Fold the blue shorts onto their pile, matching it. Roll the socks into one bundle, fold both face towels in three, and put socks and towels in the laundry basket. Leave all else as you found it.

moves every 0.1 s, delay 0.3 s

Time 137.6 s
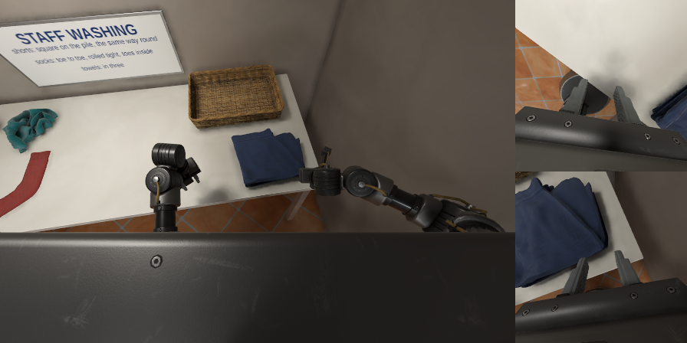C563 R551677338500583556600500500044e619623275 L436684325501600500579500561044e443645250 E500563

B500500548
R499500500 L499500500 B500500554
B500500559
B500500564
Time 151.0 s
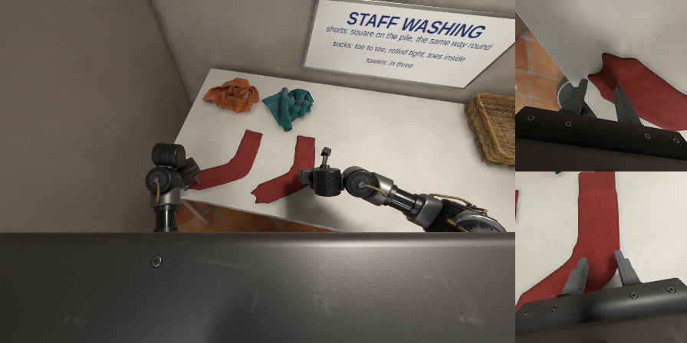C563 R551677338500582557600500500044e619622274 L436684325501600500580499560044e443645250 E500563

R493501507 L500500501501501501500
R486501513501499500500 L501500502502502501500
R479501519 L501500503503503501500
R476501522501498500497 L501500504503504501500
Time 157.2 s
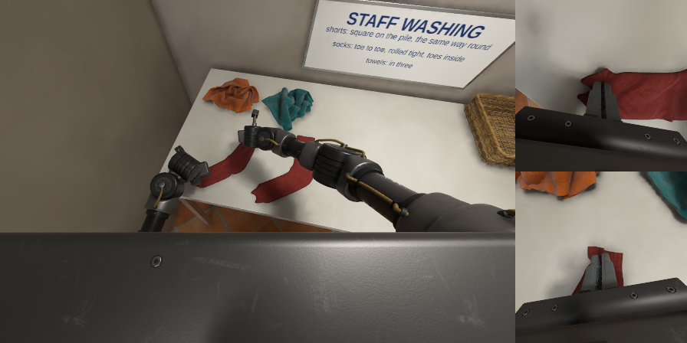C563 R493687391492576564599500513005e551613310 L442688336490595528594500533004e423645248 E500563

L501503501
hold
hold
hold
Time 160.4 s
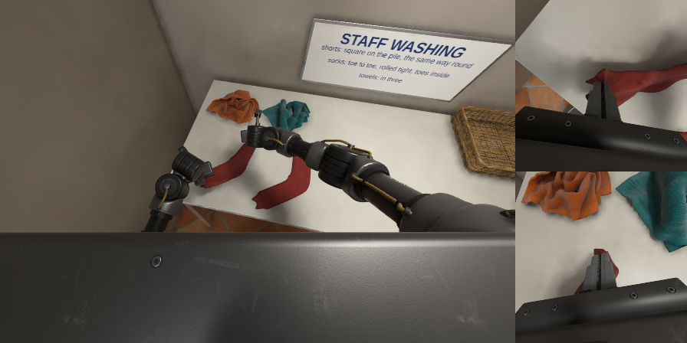C563 R499685389490576564599500515003e565615309 L449686334493596528594497535004e427645247 E500563

R530490490500495500500 L535490488499495494500e511501501
R532493490500495500500 L535493487499496495500
R535496489 L538495487499498495500
R537497488 L540496487500499495500
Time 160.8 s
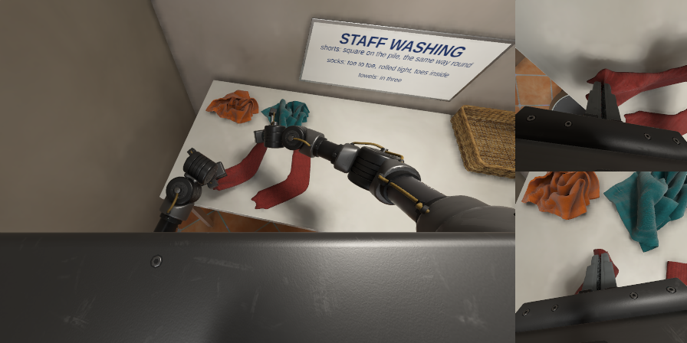C563 R511679385486576564598500521003e581616307 L463680329498596528591490541004e430646247 E500563

R539498488 L543498485500500495500
R541498487e538495486 L544498484500500495500
R542499487e539493486 L547499484500500495500
R544499486e539491484 L549499484500500496500
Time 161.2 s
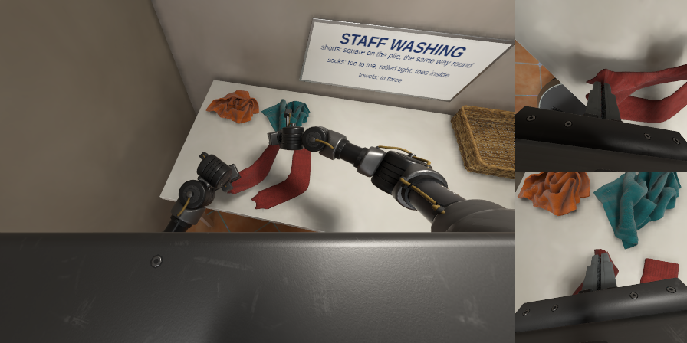C563 R525677381484576563597500525003e596616303 L477678324504596527588484544004e433646248 E500563

R545500486e538492482 L549499483500500496500
R546499486e537490480 L549498483500500496500
R545499486e536489480 L549499483500500496500
R542498486 L547499484
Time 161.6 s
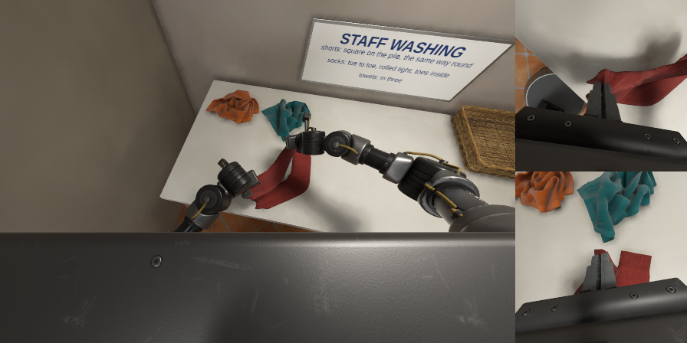C563 R541677376484576563597500524003e612613296 L496678318509596527587479544004e437645253 E500563

R540500487 L544499484499500497500
R538500488 L542498485
R535499490 L539499487500501498500
R531499490 L534499488500501498500
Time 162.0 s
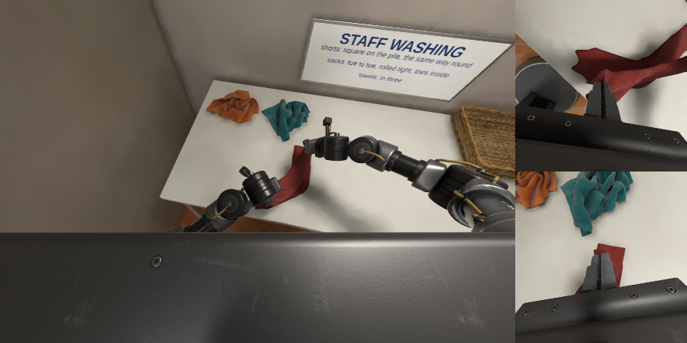C563 R558676370484576563597500525003e625609289 L514677312512595528586476544004e444644259 E500563

R526500491 L528500490
R521500493 L523499491
R515499495 L516500494
R510500497 L511500496500500500500
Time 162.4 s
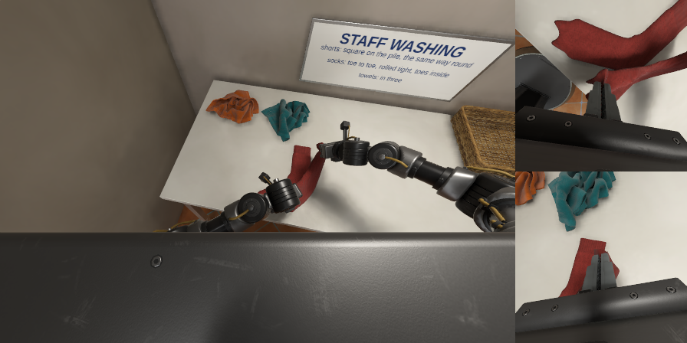C563 R572676366484576563597500525003e633605282 L529677307515595527586474544004e451642263 E500563

R504503500 L504503500
R499507502 L499506501500500501500
R495512503e493505505 L495512503
R493516504 L493516504500500502500
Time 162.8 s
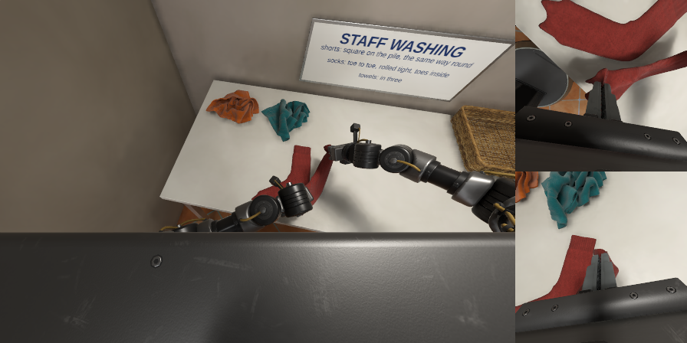C563 R577676365484576563597501525003e635603280 L535677305515595527586474544004e455641264 E500563

R493518506 L492519506500500502500
R492518506 L492518506500500502500
R490516506 L491516507500500503500
R489514507 L490514507500500503500
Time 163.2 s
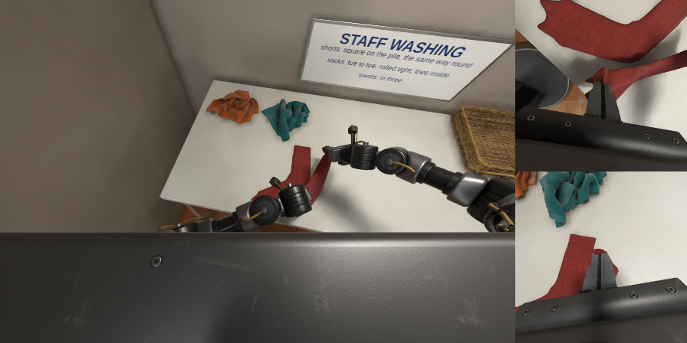C563 R576681366484576563597500524003e632606282 L533682306513595527586475544004e454641265 E500563

R489513509 L488513509500500503500
R487513510 L486513510500500504500
R486512511 L485512511500500504500
R484512512 L485512512500500504500
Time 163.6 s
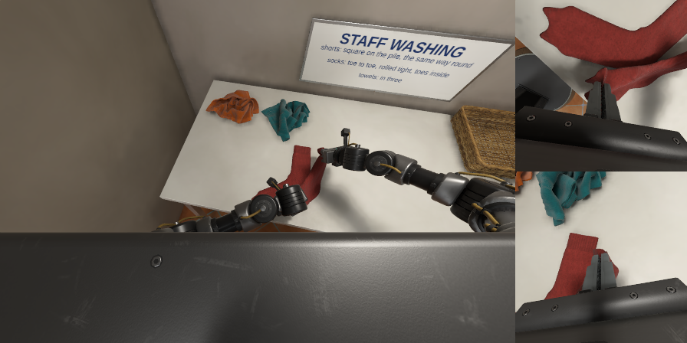C563 R572687369484576563597500525003e627610284 L530688309510596527587479544004e452641266 E500563

R484512512 L484513512500500504500
R485512511 L484512512500500505500
R486512510 L485512511500500505500
R486512510 L486512511500500505500
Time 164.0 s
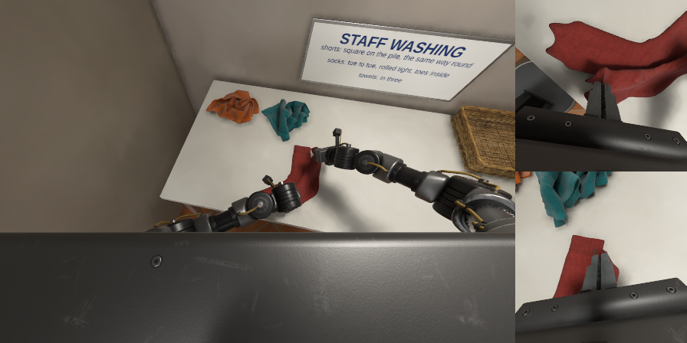C563 R567692373484576563597500525003e619614288 L524693313505596527588483544004e450641268 E500563

R485512511 L486512510500500506500
R486511511 L486512511500500506500
R486511511 L486512511500500506500
R486511511e479503512 L485512511500500505500
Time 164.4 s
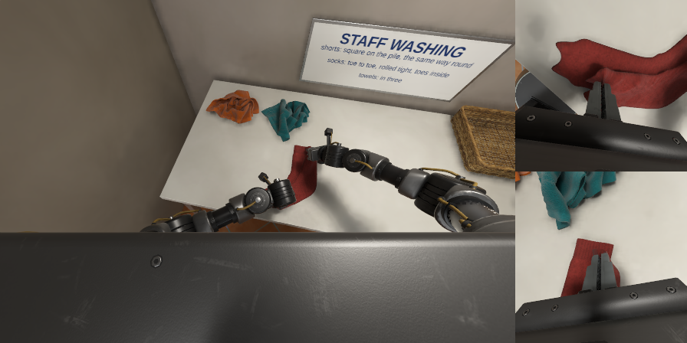C563 R561697377484576563597500525003e612617291 L518698318498596527589489544004e449640270 E500563

R485511510 L485511510500500506500
R487510510 L486510510500500506500
R491507506 L491507507
hold
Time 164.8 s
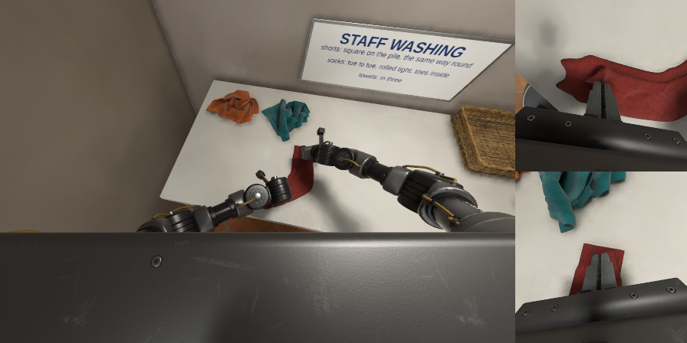C563 R556702381484576563597500524003e603619295 L513703322491596527590496544004e449639273 E500563

hold
hold
hold
hold
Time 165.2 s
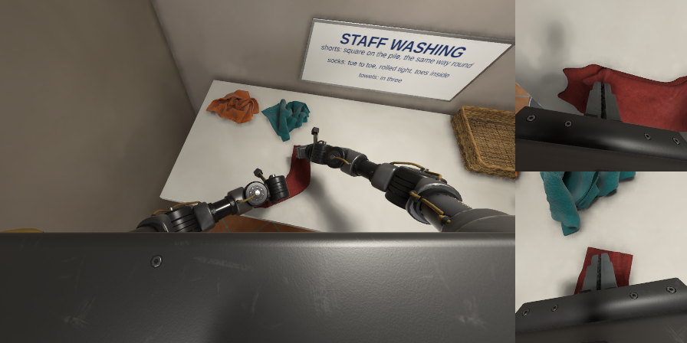C563 R553704383484576563597500524003e600620296 L510705324487596527590500544004e449638275 E500563

R501503500 L498502503
R502505500 L497504505
hold
hold
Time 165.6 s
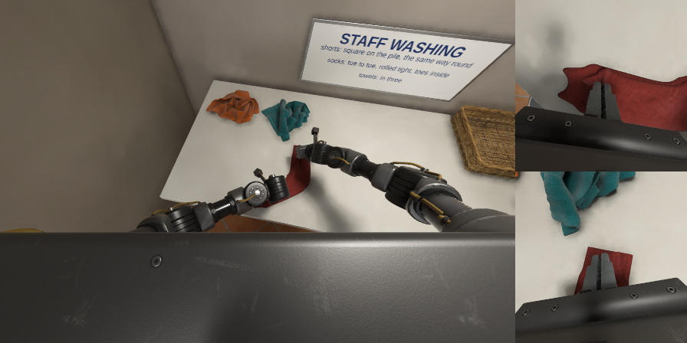C563 R553704384484576563597500524003e600620296 L510705324487596527590500544004e449638275 E500563

R500501499 L500500500
hold
hold
L500501500
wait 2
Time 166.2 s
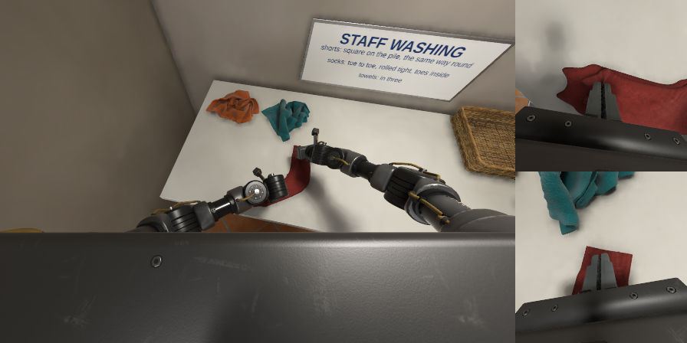C563 R553705384484576563597500524003e599620296 L509706325487595527590500544004e449638275 E500563

hold
R500501501 L500501500
hold
R500500500500500500510 L499500500500500500505
R500500500500500500506 L498500499
R500500500500500500510 L497500499500500500510
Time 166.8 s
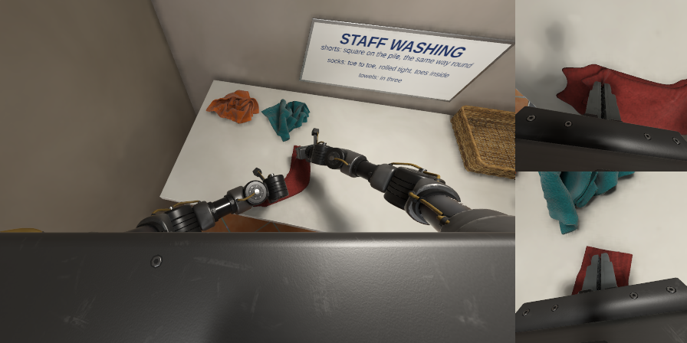C563 R553705384484576563597500525003e599620296 L509706325487595527590500544004e449638275 E500563

L496500499
R500500500500500500512 L496500499500500500507
L496501498
R500501501500500500507 L496501498500500500506
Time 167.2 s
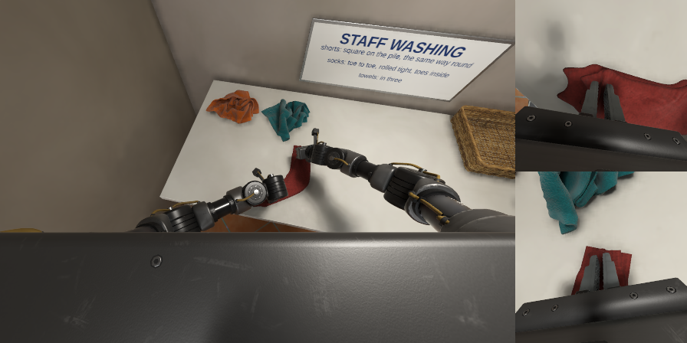C563 R553705383484576563597500525012e599620296 L508706325487595527590500544014e448638275 E500563

L496501498
R499500500500500500507 L496501499500500500507
R500500500 L497501499
R500501500500500500507 L497501499500500500507
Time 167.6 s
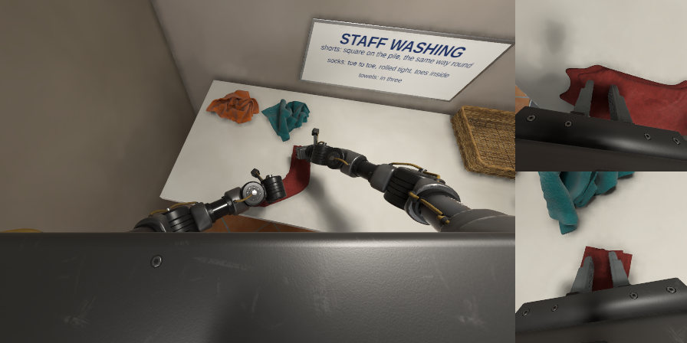C563 R553706384484576563597500525027e599620296 L507706324487595527590500544026e446639274 E500563

L497501498
L497501498
hold
hold
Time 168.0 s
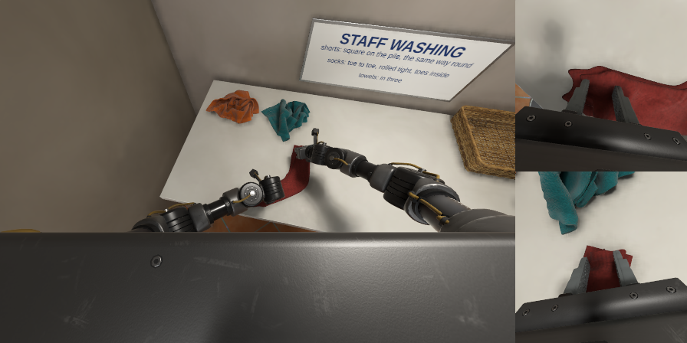C563 R553706384484576563597500525040e599620296 L506707324487595527590500544040e445639274 E500563

hold
R500493500 L498490501
R500485498 L496480501
R499479497 L495474501
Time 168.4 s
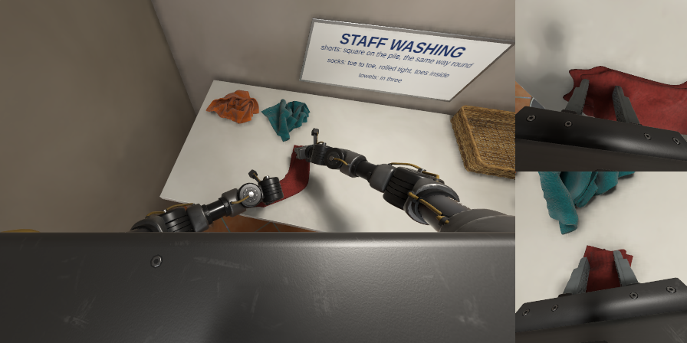C563 R553706384484576563597500525040e599620296 L505707324487595527590500544040e445639274 E500563

R498479496 L495474501501499499500
R499482496 L494475502503494495500
R499486495 L493477504505488491500
R499490494499500499500 L492478505506484488500
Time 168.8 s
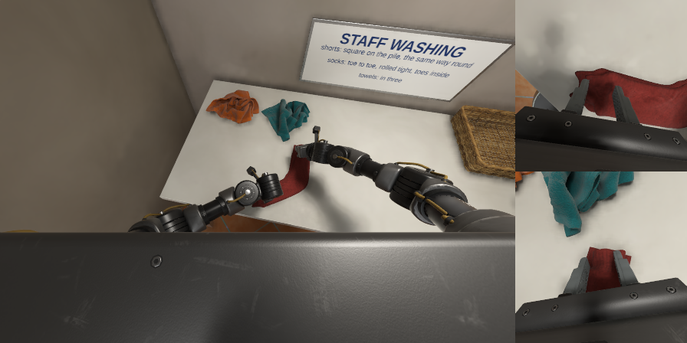C563 R553699383484576563597500524040e604619295 L504698324487595527590499544040e442640272 E500563

R497493492498499499500 L492478506507482485500
R497494491497499499500 L490479507506481483500
R498494490497498499500 L489479508506481482500
R497494489 L489479509505480481500
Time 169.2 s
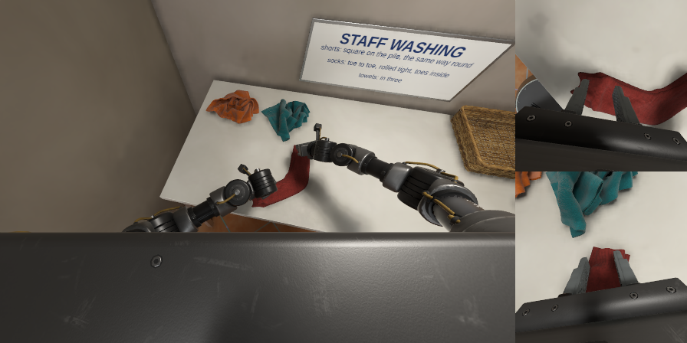C563 R552695380484577562597500525040e607617294 L501689325496594533579483559040e435641270 E500563

R497495488498499499497 L489479510504479480500
R495496487497499500500 L488480510502479478500
R496496486497498500500e506496500 L489480510501479477500
R496496485497498499500 L489479511500479475500
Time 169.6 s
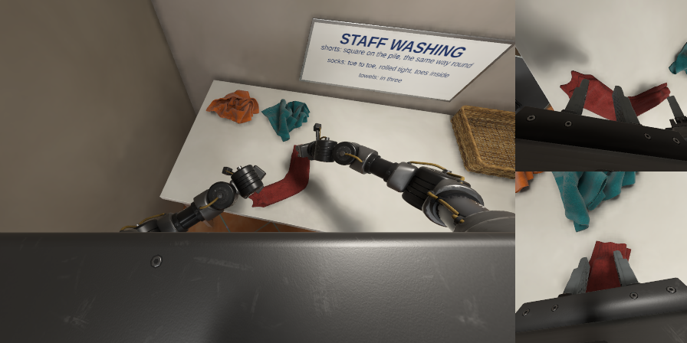C563 R551693376484579560596500527040e609617294 L496681329510591540553462575040e428643263 E500563

R496496486 L489481510499479476500
R496498490 L491489506498486484500e547501462
R499499496499500500500 L496495503499493493500e513500492
L498499502e486501510
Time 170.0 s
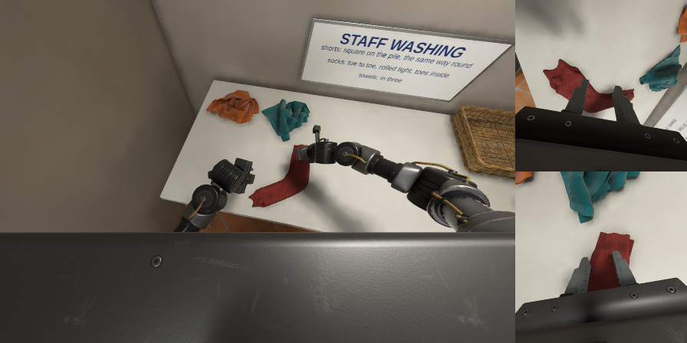C563 R550691371484581556596499529037e612616293 L492674333527585545516450585040e442646242 E500563

R499500502 Le478501515
Le480500517
Le481499519
Le481499521
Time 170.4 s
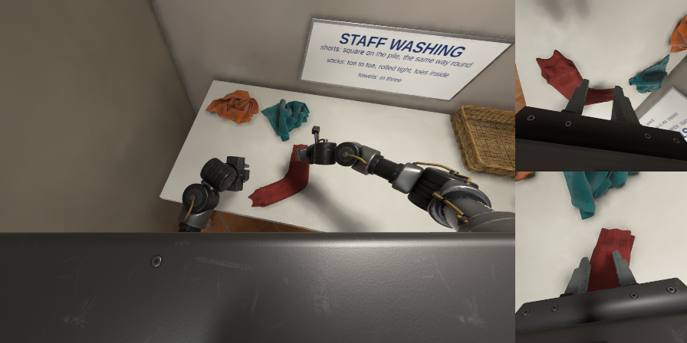C563 R549691370484581556596500529037e612616293 L490672333529584546507450586040e442646242 E500563

Le480497524
Le477495527
Le475493530
Le472490534
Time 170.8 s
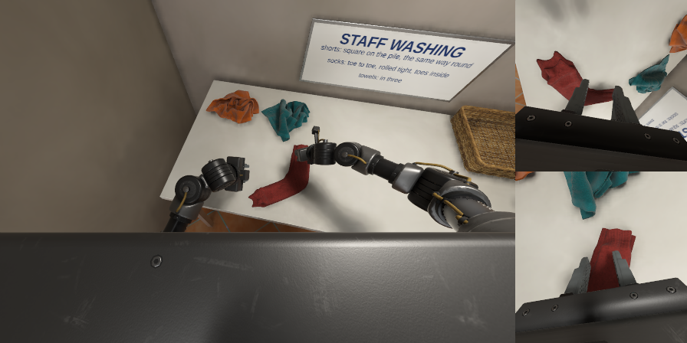C563 R549691370484581556596500529037e611616293 L490672334529584546508450586040e433646251 E500563

Le470486538
R499499496 L498496502498495493500e472487528
R497499490498499500500 L493490506495488483500e479494507
R494498485 L490484507492482475500e488500490
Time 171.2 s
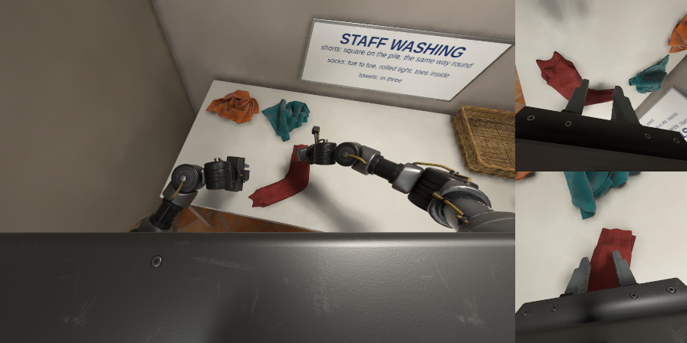C563 R549691370484581556596500529037e612616293 L491672334529584546508450586040e422642263 E500563

R493497484497499499500 L489481507490479471500e492502485
R493498483497498499500 L490481507488479470500
R494498484 L490482508486480470503
R494499484498499499500 L491482508483482470500
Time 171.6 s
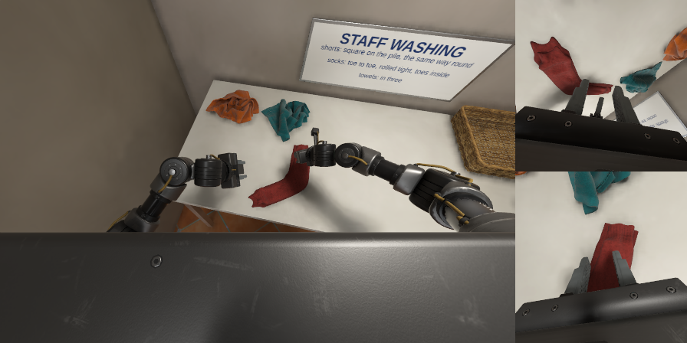C563 R548690365483583553596500530037e612616292 L487667336542578546477460589040e416640263 E500563

R494500485497499499500 L491482507481483470500
R493500484497498499500 L490482507479484470500
R492501484497498499500 L490482506477484471500e483494504
R491501484497498499500 L490482506475486472500e479491507
